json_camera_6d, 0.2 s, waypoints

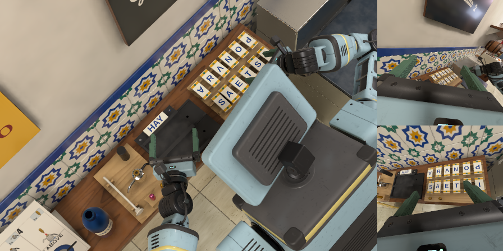R 229 -192 1852, -57 1 82, 52 -76 37, 110. L -41 30 1591, -3 -88 47, 97 -14 -18, 110. Base. Camera 1887, -12 -35 -93
{"right": {"position": [0.229, -0.192, 1.852], "rotation": [-0.628, -0.645, -0.436, 0.525, -0.764, 0.375], "gripper": 0.110}, "left": {"position": [-0.041, 0.030, 1.591], "rotation": [-0.225, -0.452, -0.863, 0.974, -0.135, -0.184], "gripper": 0.110}, "base": [0.000, 0.000, 0.000]}

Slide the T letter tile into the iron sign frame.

{"right": {"position": [0.221, -0.187, 1.892], "rotation": [-0.627, -0.676, -0.388, 0.630, -0.732, 0.260], "gripper": 0.110}, "left": {"position": [-0.041, 0.031, 1.592], "rotation": [-0.226, -0.452, -0.863, 0.974, -0.134, -0.184], "gripper": 0.110}, "base": [0.000, 0.000, 0.000]}
